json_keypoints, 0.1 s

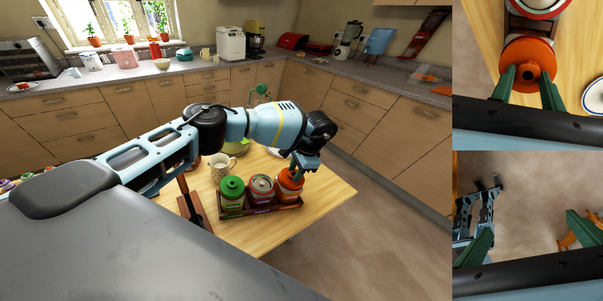R 285 -460 351, -23 0 -97, 0 -100 0, 110. L 537 -39 172, 0 0 -100, 87 49 0, 37. Base. Head 26 44. Camera 118 36 622, 65 32 -70, 44 -90 0
{"right": {"points": [312.5, -459.8, 467.9, 285.1, -395.1, 351.0, 285.2, -525.1, 351.2]}, "left": {"points": [537.8, -39.3, 292.1, 562.0, -25.5, 172.0, 512.9, -53.4, 172.2]}, "base": [0.0, 0.0, 0.000], "head": [0.456, 0.769]}

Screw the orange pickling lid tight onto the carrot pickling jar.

{"right": {"points": [312.6, -459.7, 468.0, 285.1, -395.0, 351.0, 285.3, -525.0, 351.3]}, "left": {"points": [538.8, -38.9, 292.2, 562.6, -36.1, 172.1, 514.4, -41.7, 172.3]}}
